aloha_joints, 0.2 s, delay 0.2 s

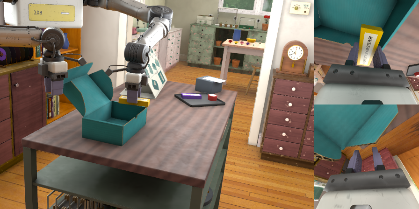R joints 64 41 -78 107 70 -90 -31, 485 -177 1032, 0 0 -100, 100 8 0, 30. L joints 78 25 -102 84 81 -72 -79, 557 112 986, -1 1 -100, -64 77 1, 39. Torso joints 486. Base. Camera 1555 -657 1371, -71 63 -31, 64 76 8
[1.360, 0.439, -1.780, 1.461, 1.409, -1.265, -1.384, 0.41, 1.110, 0.712, -1.362, 1.861, 1.215, -1.571, -0.535, 0.32, 0.486, 0.000, 0.000, 0.000]

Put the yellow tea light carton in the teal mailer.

[1.333, 0.146, -1.759, 1.180, 1.433, -1.280, -1.505, 0.37, 1.108, 0.711, -1.363, 1.860, 1.213, -1.568, -0.535, 0.32, 0.488, 0.000, 0.000, 0.000]
